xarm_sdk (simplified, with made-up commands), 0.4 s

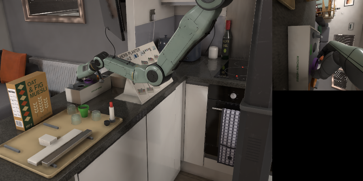R 839 -146 99, 37 -67 -65, 87 49 -1, 35, tips 19 19 149, 19 95 150, 8 53 86, -13 48 76. Base. Camera -173 976 603, 48 -80 -37, -86 -50 -4
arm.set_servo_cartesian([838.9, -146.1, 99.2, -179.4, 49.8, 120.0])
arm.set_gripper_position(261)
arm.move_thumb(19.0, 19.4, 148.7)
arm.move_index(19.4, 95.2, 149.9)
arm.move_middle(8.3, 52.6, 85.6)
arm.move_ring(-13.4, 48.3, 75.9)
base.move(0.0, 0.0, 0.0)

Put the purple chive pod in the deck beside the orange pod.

arm.set_servo_cartesian([831.6, -134.5, 124.1, -179.2, 49.7, 120.1])
arm.set_gripper_position(307)
arm.move_thumb(18.8, 13.1, 148.8)
arm.move_index(19.2, 99.1, 149.9)
arm.move_middle(8.3, 52.6, 89.8)
arm.move_ring(-13.4, 48.3, 80.0)
base.move(0.1, 0.0, 0.0)
